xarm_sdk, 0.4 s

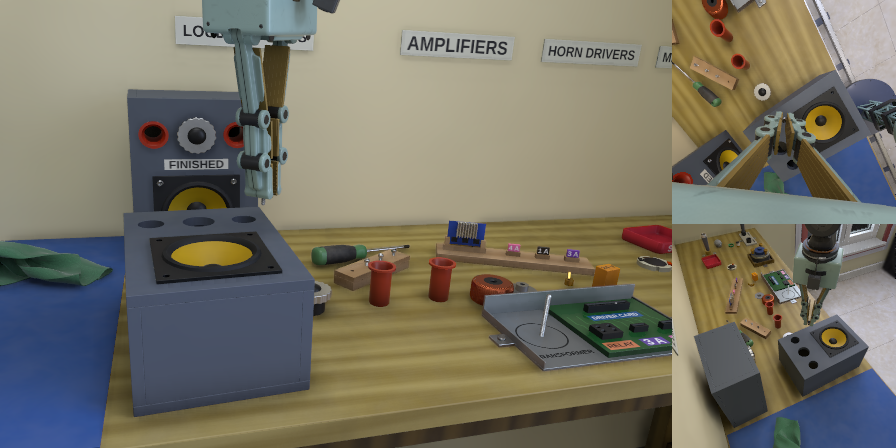R 510 -442 203, 2 -2 -100, -79 62 -3, 7. Camera -162 -335 369, 91 -27 -31, -27 -96 5
arm.set_servo_cartesian([510.0, -441.6, 202.6, -178.4, -0.2, -128.1])
arm.set_gripper_position(35)

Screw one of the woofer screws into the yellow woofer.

arm.set_servo_cartesian([498.0, -425.3, 184.9, -179.8, -0.1, -124.4])
arm.set_gripper_position(24)
